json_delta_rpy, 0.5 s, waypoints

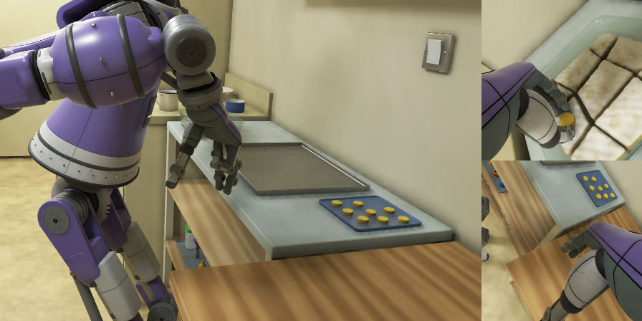R 236 -382 178, -15 -21 -97, 56 79 -26, 96, tips 15 -12 123, 23 106 124, 6 106 125, -10 40 66. L 36 741 54, 0 0 -100, -97 -23 0, 22, tips 16 -29 124, 24 -66 125, 6 -66 125, -11 -42 57. Base. Camera 360 -1107 441, -8 95 -29, 99 11 7

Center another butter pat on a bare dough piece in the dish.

{"right": {"position": {"x": 0.2, "y": -0.1, "z": 0.2}, "thumb": {"thumb_x": -0.2, "thumb_y": 0.3, "thumb_z": 0.1}, "index": {"index_x": -0.6, "index_y": 0.0, "index_z": 0.0}, "middle": {"middle_x": -0.5, "middle_y": 0.0, "middle_z": 0.0}, "ring": {"ring_x": 0.0, "ring_y": 0.0, "ring_z": -0.1}}, "left": {"position": {"x": 61.7, "y": -54.9, "z": 43.3}, "rotation": {"roll": 0.1, "pitch": 0.1, "yaw": -0.5}, "grip": 0.33, "thumb": {"thumb_x": -1.0, "thumb_y": 5.3, "thumb_z": 0.0}, "index": {"index_x": 0.0, "index_y": -3.1, "index_z": 0.0}, "middle": {"middle_x": 0.0, "middle_y": -3.9, "middle_z": 1.0}, "ring": {"ring_x": 1.0, "ring_y": 2.0, "ring_z": 8.3}}, "base": {"forward": 0.0, "left": 0.1, "turn_left": 0.0}}
